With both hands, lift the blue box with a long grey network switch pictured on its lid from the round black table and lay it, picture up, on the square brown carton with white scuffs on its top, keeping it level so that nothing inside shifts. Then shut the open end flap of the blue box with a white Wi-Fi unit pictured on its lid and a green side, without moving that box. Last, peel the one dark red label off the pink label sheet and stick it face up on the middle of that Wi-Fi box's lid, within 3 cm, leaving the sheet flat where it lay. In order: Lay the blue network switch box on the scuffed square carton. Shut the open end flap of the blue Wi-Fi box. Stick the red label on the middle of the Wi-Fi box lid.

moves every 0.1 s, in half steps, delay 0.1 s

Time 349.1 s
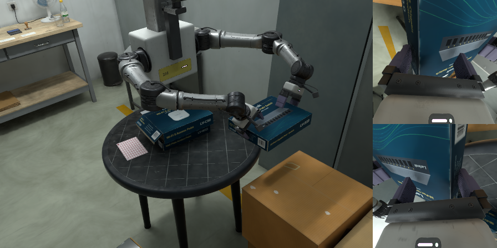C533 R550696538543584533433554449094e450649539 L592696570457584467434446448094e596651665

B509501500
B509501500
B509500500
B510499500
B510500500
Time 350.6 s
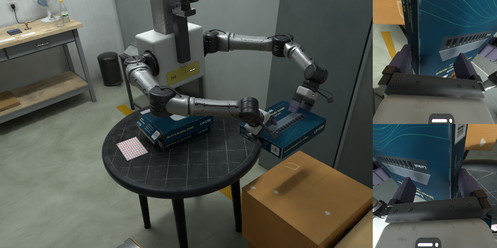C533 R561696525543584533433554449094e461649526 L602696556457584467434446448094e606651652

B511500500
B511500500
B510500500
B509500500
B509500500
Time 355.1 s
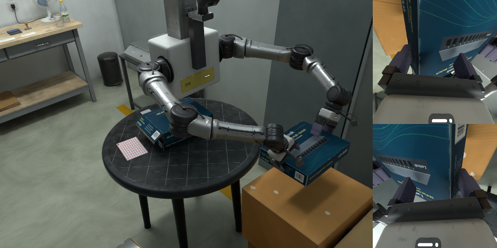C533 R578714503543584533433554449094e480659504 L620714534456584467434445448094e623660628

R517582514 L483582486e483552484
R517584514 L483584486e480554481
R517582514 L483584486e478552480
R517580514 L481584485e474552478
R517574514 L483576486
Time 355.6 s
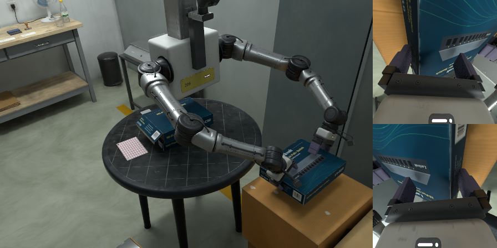C533 R578739503543584533433555449094e484672508 L620739534456584467434445449094e619672624

R517560514 L483560486
R517546514 L483546486
R518528512 L483530484
R518516512 L483518484
R520506513 L483508484
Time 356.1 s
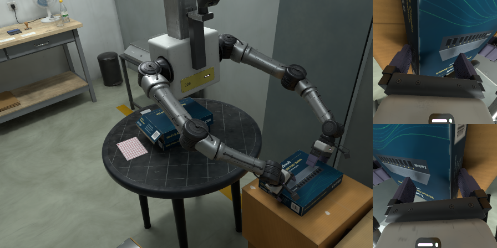C533 R578754503543584533433555449094e488683514 L620754534456584467434445449094e614682620

R520502513 L483504484
hold
R517500516
hold
hold
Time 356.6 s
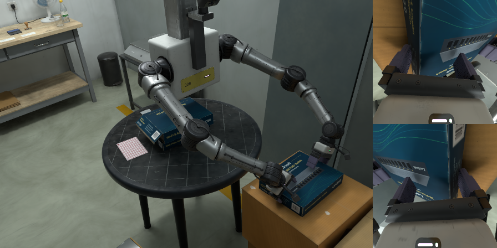C533 R579755502543584533433554449094e489684516 L620755534457584467434446448094e613683619

hold
hold
R511494513 L486496491
R504494507 L493496496
R494494499 L503496503
R484490490 L514492511
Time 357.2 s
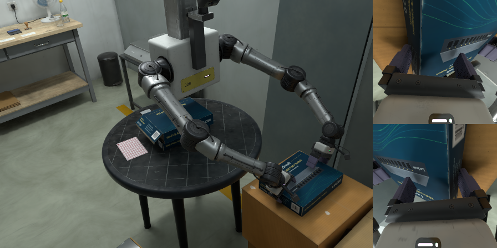C533 R578755502544583533434555449094e488685515 L620755534456583467434445449094e613684619

R479470485 L521470515
R483442486e467462466 L519444515e529464527
R490414489e466442461 L514414509e535446533
R491396496e464434461 L506396508e535440537
R487392511e459432464 L492392515e535438545
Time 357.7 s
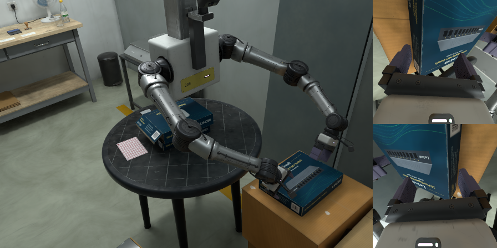C533 R574740500546582534435557450094e478674506 L624740537454582465435443450094e620674627

R480398526e458432468 L478396526e533440553
R474400539 L467400535e529442560
R475400547 L464402539e525442561
R474402549 L462402538
R474400549 L460400538
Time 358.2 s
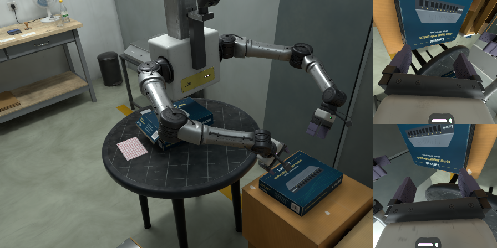C533 R569715507546582534435557450094e469659500 L618715544455582465435443450094e627661639

R474400549 L460400538
R475406547e470434495 L460406538
R481426537 L468426530
R488448526 L479448520
R495474513 L489474510
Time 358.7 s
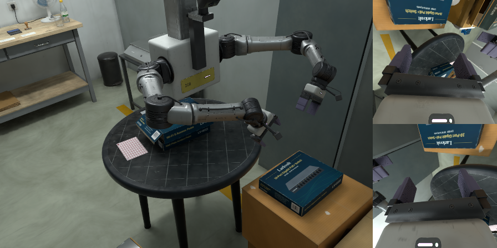C533 R562691519546582534435557450094e460643497 L608690554455582465435443450094e629649652

R499490504
L500500500
hold
B499500500
B495500497
B487500491
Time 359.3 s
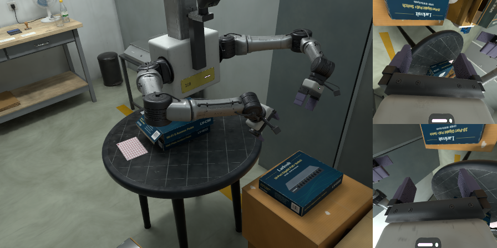C533 R562687521546582535435558450094e459641497 L606687555454582465435443450094e629648653

B478500483
B468500477
R495502503 B459499471
B452497466
B446496461
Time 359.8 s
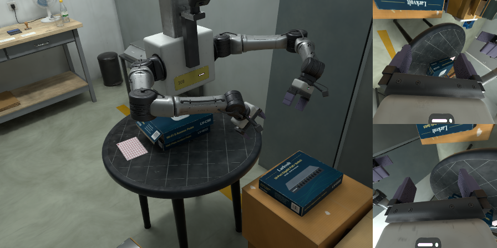C533 R546687527548582532432558455094e442641510 L593687558452582469432443455094e622648654

B440494458
B436491455
B434489453
B433486451
B434483451
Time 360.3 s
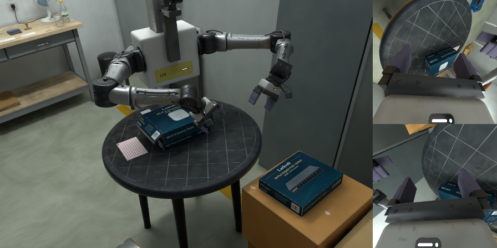C533 R505687543553582523425558467094e400641544 L557687566447582477425443467094e602648656

B435482453
B439481455
B444479457
B450479461
L501498494498500500500 B456481465
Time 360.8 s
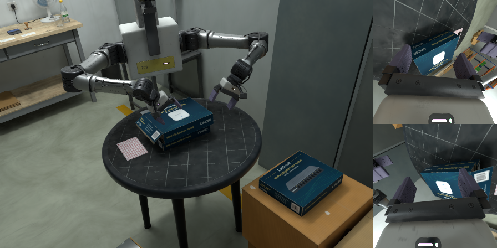C533 R460687565556582514421558480094e357641583 L515687579444582487421443480094e575648658

B463483471
B471485477
B480489483
B488493489
hold
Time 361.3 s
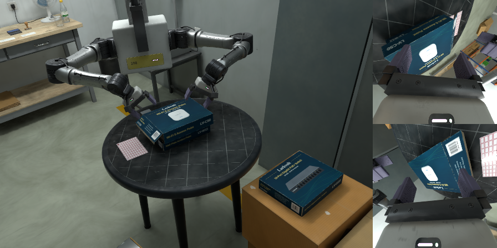C533 R432687580557582508419557489094e331641609 L488687587443582492419443489094e556648660

hold
R502500499500500498500 L502498499500500500460 B500500500
R495500503502498492500 L490496506500496498460
R486502509506494483500 L472496514501492496460
R478504513511488470500 L453490524504486493500
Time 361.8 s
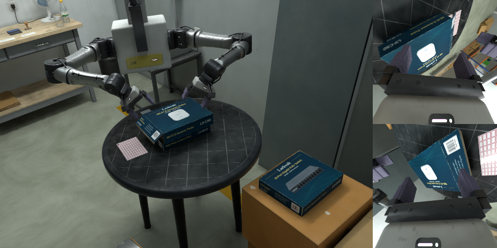C533 R431687580560579509422561489094e328644610 L486687588444583491418444488090e556647660

R472506514514482456500 L439482533505482487460
R467504517518480449500 L425478540506478485460
R462504520519478445500 L418478545506474485460
R460504522519478443500 L416476544506474485460e465448465
R461504520519478443500 L420478545506474483460e454444459
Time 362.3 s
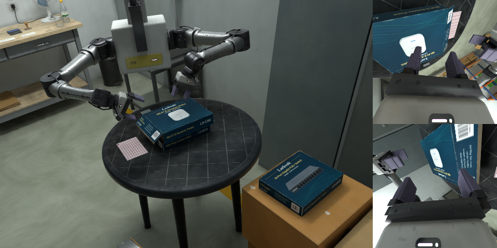C533 R422688585584544532457590490094e316670618 L467682598457589485416455469045e550637654

R463506518519478445500e501610539 L427490539506476485460e452456460
R465514517518480449500e517622541 L439510533505480489500e456474461
R472540516513484460500e527612541 L460542523504488493500e468500470
R481566510508490473500e535596537 L480568514503494497500e481522475
R493588504e541584534 L493582504
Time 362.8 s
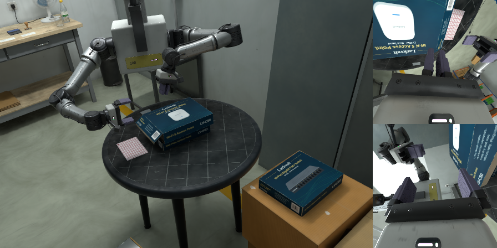C533 R413692589587503549497600499094e318693627 L452684606470594483419465453005e541631646

R500596502503498497500e537562527 L498580501
R501578502 L500560502
R500550500 L500538500
R500524500 L500518498
hold
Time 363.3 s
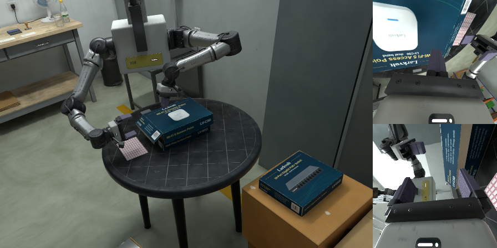C533 R412713589586496551504600502094e326707633 L451701607470594483419466452000e539640642

hold
hold
R507502504 L498524500
R516506510 L498550500498500500500
R520510513 L500562500
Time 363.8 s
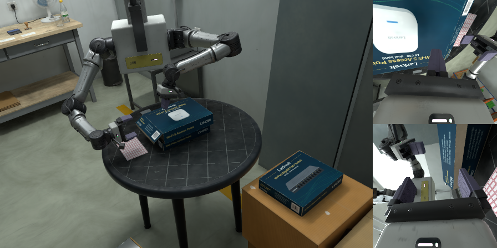C533 R413714590586496551503600502094e327708633 L451704606470594483419466452000e539642642

R520508513 L500558500
R527504517 L500544500
R534502520 L500530500e497510497
R533506518 L500522500
R524512514 L500520500
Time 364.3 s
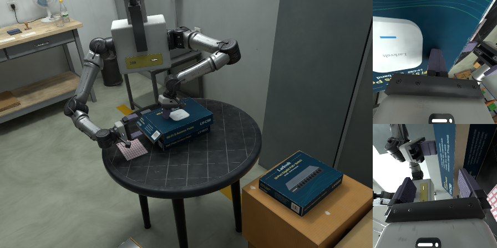C533 R420715594586496551503600502094e329710634 L451717606470594482419466453000e538649641

R518514512 L500520500
R522514513
R524512514500500500500
R524510514
R520508513
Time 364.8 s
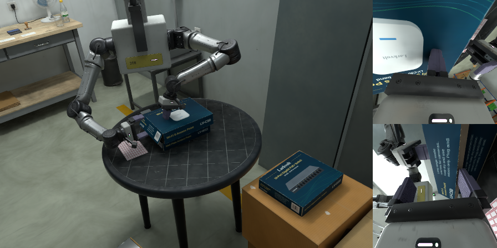C533 R426720598586497551502600501094e333713635 L451718606470594482419465453000e538650641

R514508509e506502499
R509516506
R505522503
R509518506
R509504506
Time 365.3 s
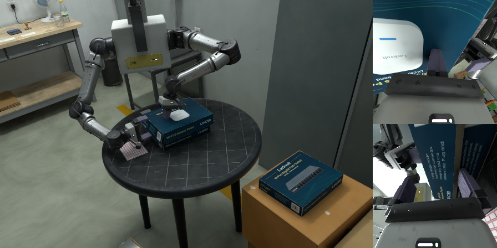C533 R430723599586497551503600501094e334714636 L451718606470594482419465453000e538650641

R505492505
R500486502
R498482500
R494482499
R493484496
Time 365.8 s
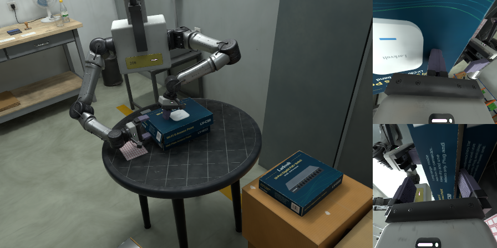C533 R431722600586497551502600501094e334714635 L451718606470594482419465453000e538650641

R493488496
R496490499
hold
R501496502
hold
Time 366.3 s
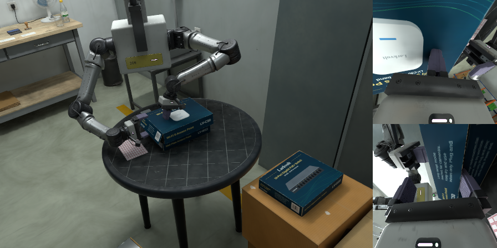C533 R429719599586497551502600501094e333713635 L451718606470594482419465453000e538650641

hold
hold
R500504502500500498488
R500510502500500498481
R500512502
